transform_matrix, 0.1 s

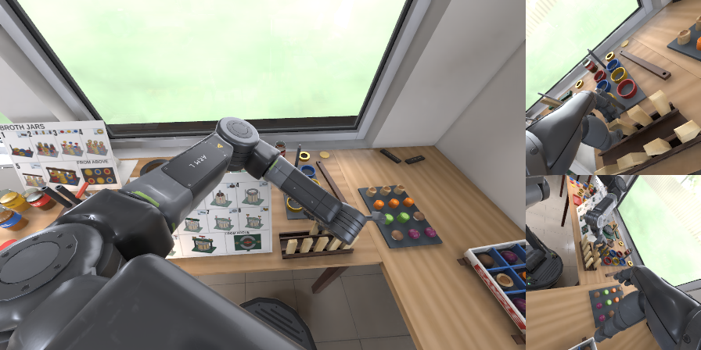R 448 -400 385, 0 0 -100, 17 99 0, 96, tips 15 -12 123, 21 106 124, 4 106 125, -13 107 122, -28 104 102. L 416 6 109, 0 0 -100, -85 -53 1, 17, tips 15 -31 124, 23 -62 125, 6 -63 125, -10 -41 66, -21 -39 59. Base. Head 27 48. Camera 63 33 684, 59 31 -75, 46 -89 0
right matrix: -0.986 0.170 0.000 0.448 0.170 0.986 0.001 -0.400 0.000 0.001 -1.000 0.385; gripper: 0.096; thumb: 0.015 -0.012 0.123; index: 0.021 0.106 0.124; middle: 0.004 0.106 0.125; ring: -0.013 0.107 0.122; little: -0.028 0.104 0.102
left matrix: 0.529 -0.849 -0.003 0.416 -0.849 -0.529 -0.004 0.006 0.002 0.005 -1.000 0.109; gripper: 0.017; thumb: 0.015 -0.031 0.124; index: 0.023 -0.062 0.125; middle: 0.006 -0.063 0.125; ring: -0.010 -0.041 0.066; little: -0.021 -0.039 0.059
base: 0.000 0.000 0.000
head: 0.474 0.839

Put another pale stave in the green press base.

right matrix: -0.985 0.170 0.000 0.448 0.170 0.985 0.000 -0.400 0.000 0.000 -1.000 0.385
left gripper: 0.010; thumb: 0.015 -0.033 0.124; index: 0.023 -0.057 0.125; middle: 0.006 -0.059 0.125; ring: -0.010 -0.041 0.067; little: -0.022 -0.039 0.058
